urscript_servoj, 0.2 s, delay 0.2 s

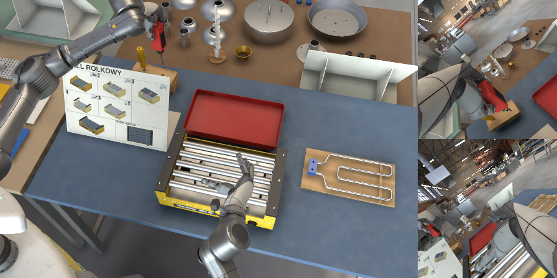R joints 18 62 -33 139 12 -42 128, 564 -159 307, 31 88 -36, 94 -34 0, 104, tips 9 -10 133, 25 112 135, 6 113 135, -11 113 131. L joints 73 47 -47 69 51 -79 45, 851 341 340, 1 0 -100, -97 -24 -1, 36, tips 14 -24 134, 26 -76 135, 8 -76 135, -11 -47 60. Torso joints 757. Base. Camera 146 -482 1280, 41 36 -84, 61 -79 -4
servoj([0.3092, 1.0778, -0.5789, 2.4301, 0.2159, -0.7374, 2.2384]) # right
rq_move(0) # right
set_thumb([0.009, -0.010, 0.133]) # right
set_index([0.025, 0.112, 0.135]) # right
set_middle([0.006, 0.113, 0.135]) # right
set_ring([-0.011, 0.113, 0.131]) # right
servoj([1.2735, 0.8285, -0.8242, 1.2061, 0.8948, -1.3796, 0.7868]) # left
rq_move(167) # left
set_thumb([0.014, -0.024, 0.134]) # left
set_index([0.026, -0.076, 0.135]) # left
set_middle([0.008, -0.076, 0.135]) # left
set_ring([-0.011, -0.047, 0.060]) # left
set_torso([0.757])
set_base([0.000, 0.000, 0.0000])

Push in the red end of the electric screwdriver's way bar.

servoj([0.2884, 1.0568, -0.5760, 2.4296, 0.1958, -0.7271, 2.2371]) # right
set_middle([0.007, 0.113, 0.135]) # right
servoj([1.3572, 0.8359, -0.7732, 1.3755, 0.9549, -1.5620, 0.8225]) # left
rq_move(204) # left
set_thumb([0.015, -0.060, 0.121]) # left
set_index([0.024, -0.058, 0.130]) # left
set_middle([0.006, -0.058, 0.128]) # left
set_ring([-0.011, -0.046, 0.060]) # left
set_base([0.000, 0.000, -0.0001])
